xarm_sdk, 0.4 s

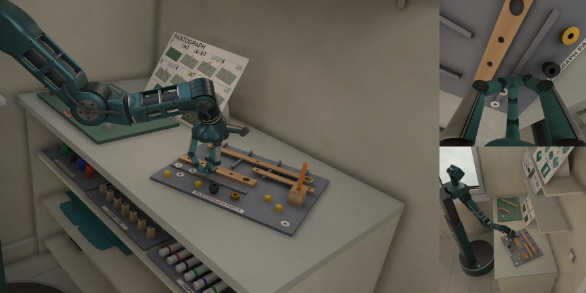R 277 -506 824, 0 0 -100, -96 26 0, 7, tips 0 -10 152, 11 6 152, -10 6 152. Base. Camera -748 -718 1393, 89 16 -43, 23 -97 12
arm.set_servo_cartesian([277.5, -505.8, 824.1, 179.8, 0.0, -105.3])
arm.set_gripper_position(38)
arm.move_thumb(0.0, -10.3, 152.1)
arm.move_index(10.9, 6.3, 152.0)
arm.move_middle(-10.3, 6.0, 152.4)
base.move(0.0, 0.0, 0.0)

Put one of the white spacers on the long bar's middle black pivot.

arm.set_servo_cartesian([321.6, -444.3, 861.8, 179.9, -0.2, -100.7])
arm.set_gripper_position(0)
arm.move_thumb(0.0, -6.6, 150.7)
arm.move_index(7.0, 3.9, 149.5)
arm.move_middle(-6.2, 3.3, 149.9)
base.move(-0.3, 0.0, 0.0)
